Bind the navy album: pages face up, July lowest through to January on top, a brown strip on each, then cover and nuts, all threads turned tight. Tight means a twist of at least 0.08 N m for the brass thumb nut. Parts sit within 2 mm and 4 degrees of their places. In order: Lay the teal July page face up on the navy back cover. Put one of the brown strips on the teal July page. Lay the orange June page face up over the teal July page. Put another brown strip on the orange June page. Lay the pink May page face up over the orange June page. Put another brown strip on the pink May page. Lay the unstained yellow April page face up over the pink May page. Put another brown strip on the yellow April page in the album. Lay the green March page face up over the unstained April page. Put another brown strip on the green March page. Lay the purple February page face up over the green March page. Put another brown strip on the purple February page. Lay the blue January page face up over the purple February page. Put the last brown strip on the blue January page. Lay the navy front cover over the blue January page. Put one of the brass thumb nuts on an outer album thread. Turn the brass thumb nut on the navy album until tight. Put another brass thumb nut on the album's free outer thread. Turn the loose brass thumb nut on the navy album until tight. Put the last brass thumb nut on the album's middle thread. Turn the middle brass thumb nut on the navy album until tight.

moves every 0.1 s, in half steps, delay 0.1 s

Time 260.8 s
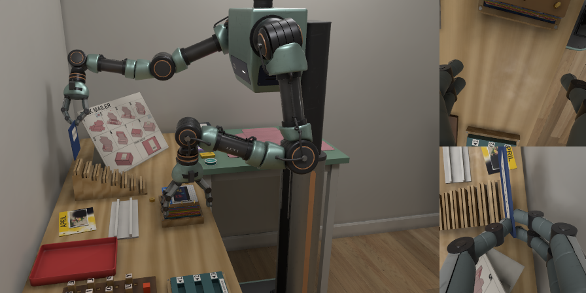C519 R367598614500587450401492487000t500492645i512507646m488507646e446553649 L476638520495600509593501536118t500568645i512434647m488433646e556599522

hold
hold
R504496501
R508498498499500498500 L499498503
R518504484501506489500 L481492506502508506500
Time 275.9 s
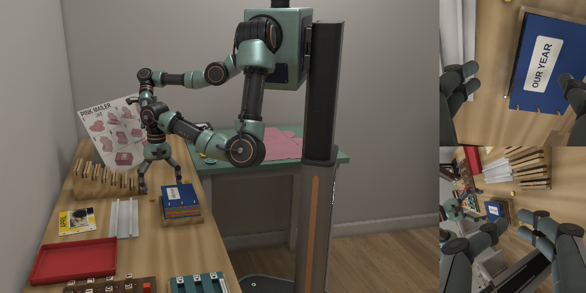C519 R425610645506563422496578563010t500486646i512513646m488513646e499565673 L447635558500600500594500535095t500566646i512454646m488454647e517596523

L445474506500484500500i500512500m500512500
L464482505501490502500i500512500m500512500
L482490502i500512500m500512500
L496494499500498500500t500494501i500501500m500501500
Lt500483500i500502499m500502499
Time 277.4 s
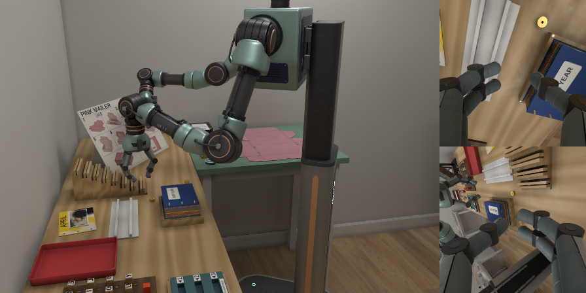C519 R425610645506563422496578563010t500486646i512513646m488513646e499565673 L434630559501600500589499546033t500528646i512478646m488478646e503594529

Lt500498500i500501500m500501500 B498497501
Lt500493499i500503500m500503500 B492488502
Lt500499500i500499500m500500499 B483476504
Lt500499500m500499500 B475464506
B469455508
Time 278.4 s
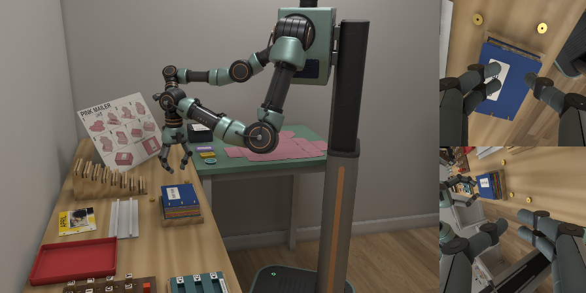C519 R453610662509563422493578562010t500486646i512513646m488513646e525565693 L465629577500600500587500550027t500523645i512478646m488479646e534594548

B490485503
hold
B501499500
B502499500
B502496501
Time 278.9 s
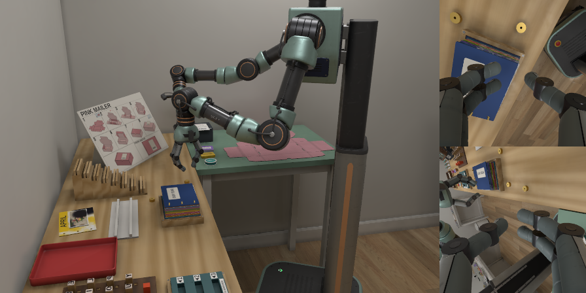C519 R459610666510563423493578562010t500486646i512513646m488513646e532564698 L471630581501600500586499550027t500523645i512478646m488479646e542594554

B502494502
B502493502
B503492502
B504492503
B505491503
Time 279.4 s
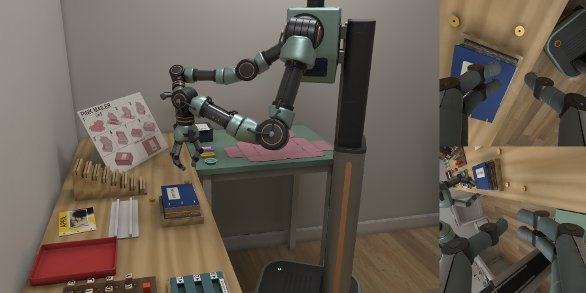C519 R459610668510563423493578562010t500486646i512513646m488513646e531565700 L471629583501600500586499551027t500523645i512478646m488479646e542594556

B505491503
B504490503
B504490504
B505490503
B505491503
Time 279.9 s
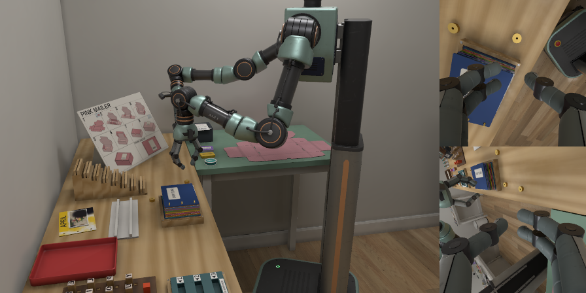C519 R457610672511563423492578562010t500486646i512513646m488513646e529565705 L471630587501600500585499552027t500523645i512478646m488479646e542594561

B504492503
B504492503
B504492502
B503493502
B502495502
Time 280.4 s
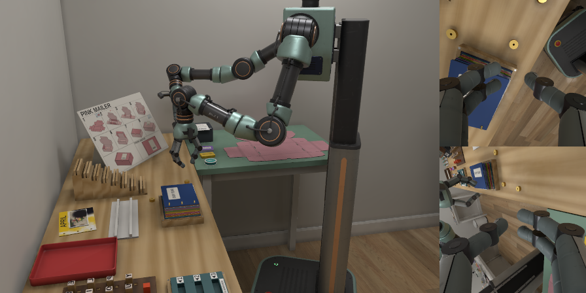C519 R456610675512563423491578562010t500486646i512513646m488513646e528565709 L470630591501600500585499553027t500523645i512478646m488479646e542594565

B502496502
hold
hold
hold
hold
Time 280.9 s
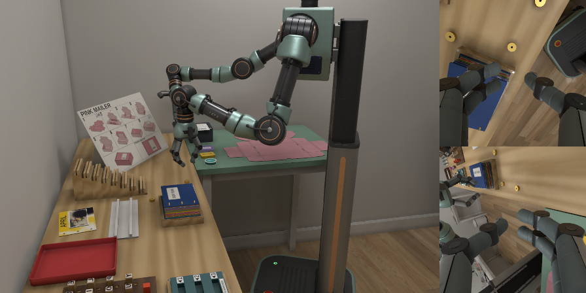C519 R455610677512563423491578562010t500486646i512513646m488513646e527565711 L470630592501600500585499553027t500523645i512478646m488479646e542594567

hold
hold
hold
hold
hold
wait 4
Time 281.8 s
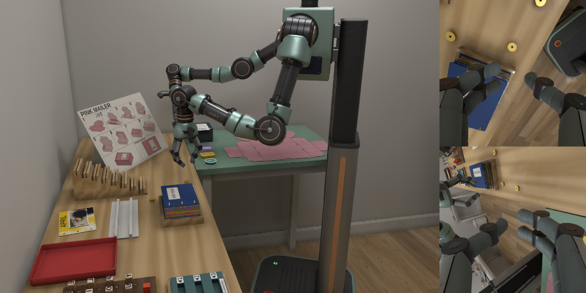C519 R455610677512563423491578562010t500486646i512513646m488513646e527565711 L470630592501600500585499553027t500523645i512478646m488479646e542594567

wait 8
L501522504
L500550508
L500578513500498500500
L500586513
L502576512
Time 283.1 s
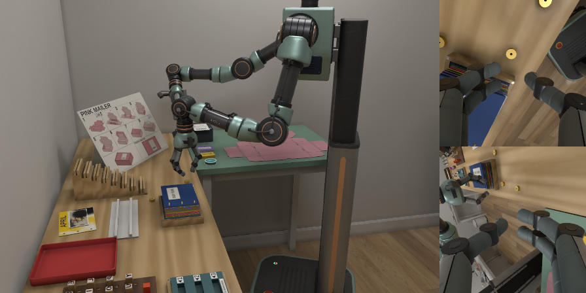C519 R455610677512563423491578562010t500486646i512513646m488513646e527565711 L470639593501600500584499554027t500523645i512478646m488479647e544596570

L500552508499500503500
L501528504
hold
hold
hold
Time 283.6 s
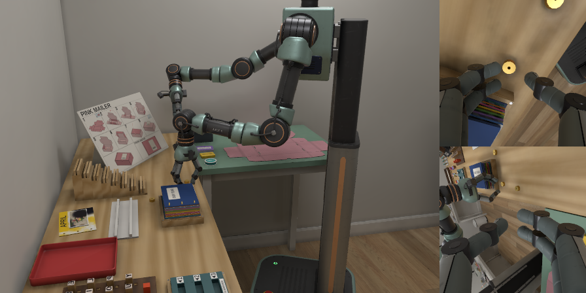C519 R455610677512563423491578562010t500486646i512513646m488513646e527565711 L470652595500600500584500554027t500523645i512478646m488479647e547598575

hold
hold
L500496500
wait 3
L502518499
L499536498
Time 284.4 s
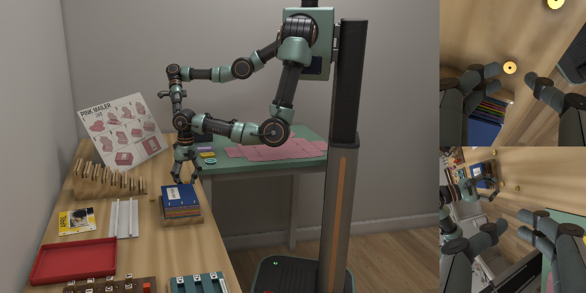C519 R455610677512563423491578562010t500486646i512513646m488513646e527565711 L469652595500600500584500554027t500523645i512478646m488479647e546598575

L501540497
L500532500
L503516501
L503504501
hold
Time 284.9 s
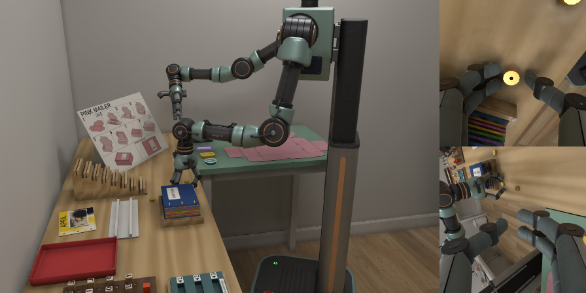C519 R455610677512563423491578562010t500486646i512513646m488513646e527565711 L469660594500600500584500554027t500523645i512478646m488479646e546598576

hold
Lt500496500i500504500m500504500
hold
Lt500495500m500505500
Lt500495500i500504500m500505500
Li500504500m500504500
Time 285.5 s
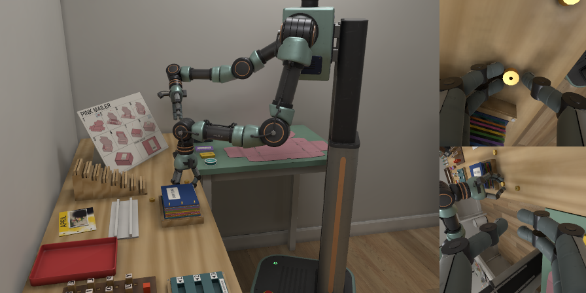C519 R455610677512563423491578562010t500486646i512513646m488513646e527565711 L469660595500600500584500554020t500519645i512482646m488482646e547598576

Lt500495500i500504500m500505500
Lt500495500i500504500m500505500
Li500504500m500505500
Lt500501500i500504500m500499500
Lt500497499i500501500m500502499
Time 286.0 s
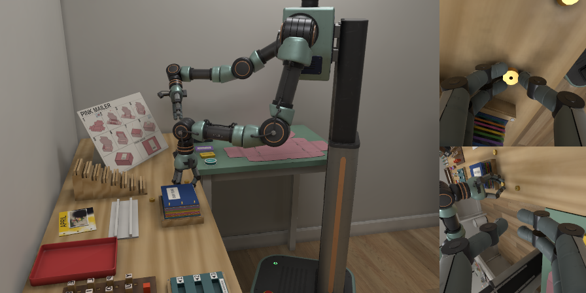C519 R456610677512563423491578562010t500486646i512513646m488513646e527565711 L469660595500600500584500554012t500515646i512486647m488486647e547598576

Lt500493497i500503498m500504498
Lt500490496i500504497m500507497
L501488497501498502500i500505498
L501466497m500507498
L503438491500490500500
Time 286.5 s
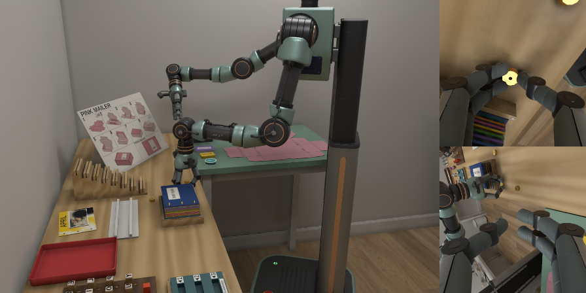C519 R455610677512563423491578562010t500486646i512513646m488513646e527565711 L469658594500600500584500555009t500513645i512487646m488487646e547598576

L506412479500478500500
L509406462500458500500
L515422439502434499500
L517448421501414497500
L520472410501402497500
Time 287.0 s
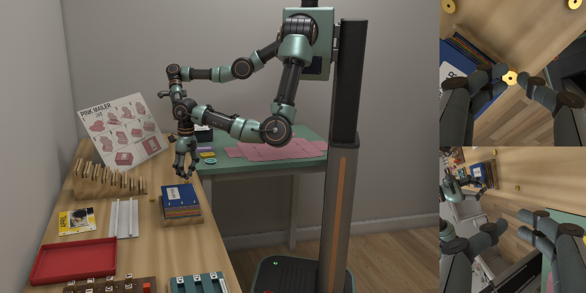C519 R455610677512563423491578562010t500486646i512513646m488513646e527565711 L470640587499600501565500576009t500513645i512487646m488487647e546594562

L520488408499398498500
L521494406499394498500
L520494410500398500500
L522494407500396500500
L521494412500400500500
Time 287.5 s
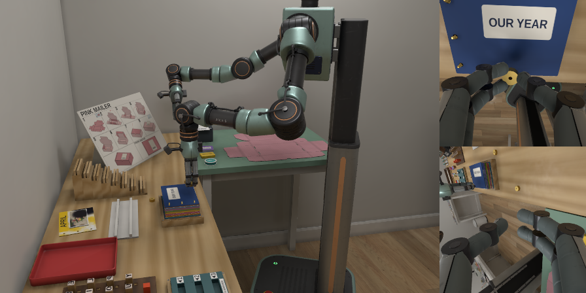C519 R455610676512563423491578562010t500486646i512513646m488513646e527565711 L475636563500600501481499598009t500513645i512487646m488487647e549575533

L518496417499406498500
L514504437500428500500
L511518461500454500500
L508520485500478500500
L505510496
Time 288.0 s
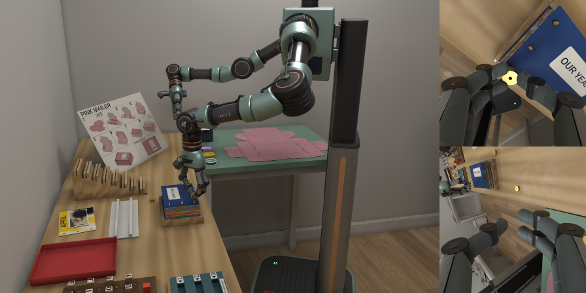C519 R455610677512563423491578562010t500486646i512513646m488513646e527565711 L479639544500600501421500561009t500513645i512487646m488487647e549553518

hold
hold
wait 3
L505498503
hold
Lt500493498i500506498
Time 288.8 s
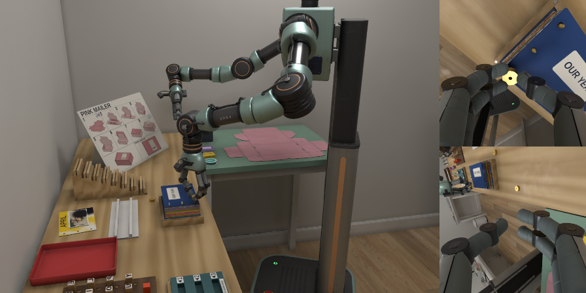C519 R455610677512563423491578562010t500486646i512513646m488513646e527565711 L479640544500600501420500560009t500513645i512487646m488487647e550555518

hold
hold
L503498501
L501502502
L500506500
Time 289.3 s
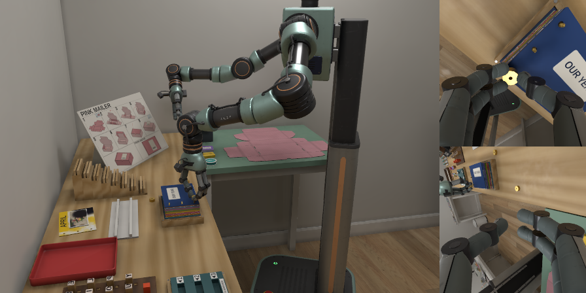C519 R455610677512563423491578562010t500486646i512513646m488513646e527565711 L479640544500600501420500560009t500514645i512487646m488487647e550555519

L500506500
L503506501
L503506501
L503504501
hold
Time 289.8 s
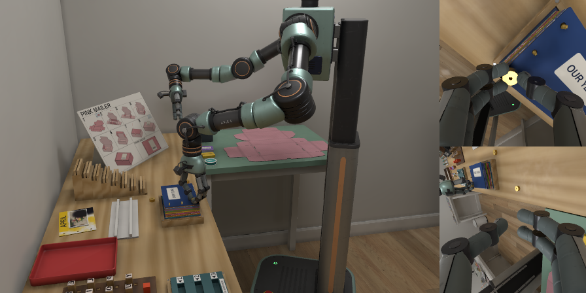C519 R455610677512563423491578562010t500486646i512513646m488513646e527565711 L479642544500600501420500560009t500514645i512488646m488487647e551559520

L503496501
hold
hold
hold
hold
hold
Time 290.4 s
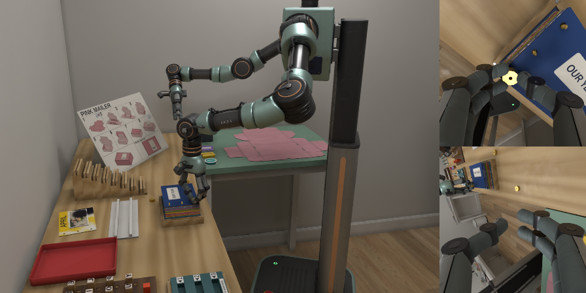C519 R455610677512563423491578562010t500486646i512513646m488513646e527565711 L479642544500600501420500560009t500514645i512488646m488487647e551559520

L503498501498520501500t500491496m500509496
L504498501498544501500t500488495i500508497m500511496
L505498503498576501500i500509496m500511495
L505498503500602500500t500488495
L505498503500616500500
